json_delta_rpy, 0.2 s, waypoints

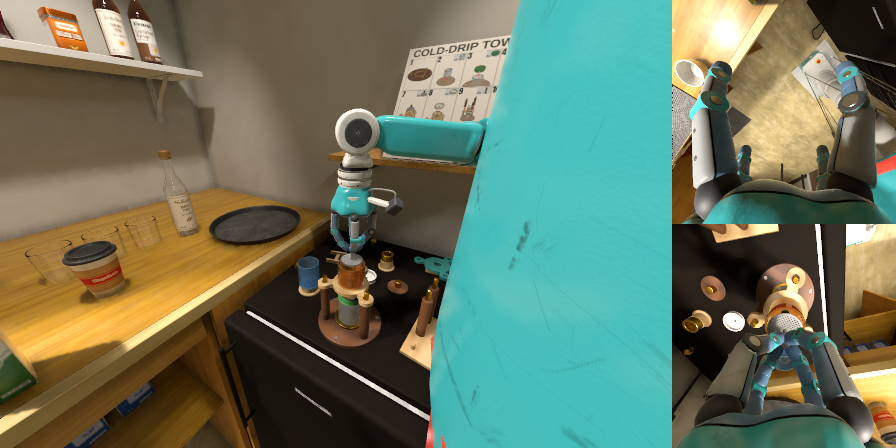R 307 -433 213, -1 -1 -100, 86 52 -1, 7, tips 0 -8 124, 10 0 123, 0 12 124, -11 0 123. L 478 103 428, 0 0 -100, 0 -100 0, 126, tips 0 73 123, 73 0 123, 0 -73 123, -73 0 123. Base. Head -58 25. Camera 125 -78 445, 48 -77 -42, -85 -53 0

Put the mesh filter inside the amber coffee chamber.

{"right": {"position": {"x": -0.5, "y": 0.3, "z": -5.3}, "grip": 0.00, "thumb": {"thumb_x": 0.0, "thumb_y": 9.1, "thumb_z": -4.7}, "index": {"index_x": -9.6, "index_y": 0.0, "index_z": -5.1}, "middle": {"middle_x": 0.0, "middle_y": -13.7, "middle_z": -6.8}, "ring": {"ring_x": 10.9, "ring_y": 0.0, "ring_z": -6.1}}, "base": {"forward": 0.2, "left": 0.0, "turn_left": 0.0}}
